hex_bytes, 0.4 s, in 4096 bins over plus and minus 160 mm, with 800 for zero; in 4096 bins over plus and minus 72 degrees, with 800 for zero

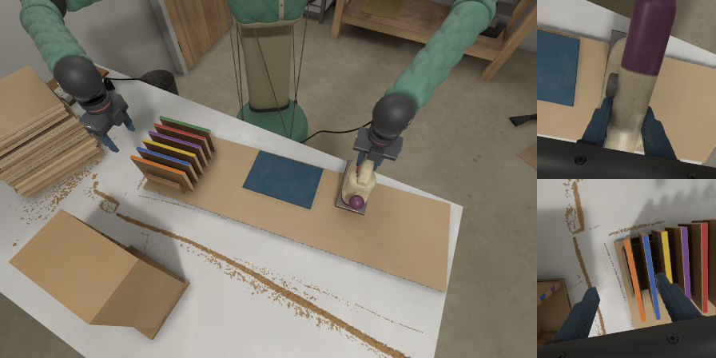R -434 606 487, -3 100 -2, 33 3 94, 70. L 267 679 431, 0 100 0, 94 0 -35, 34. Base. Camera 1669, -3 87 49, 100 3 0

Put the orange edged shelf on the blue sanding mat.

8008057FF7F880080A5D17F7814813800800800C728008007FE
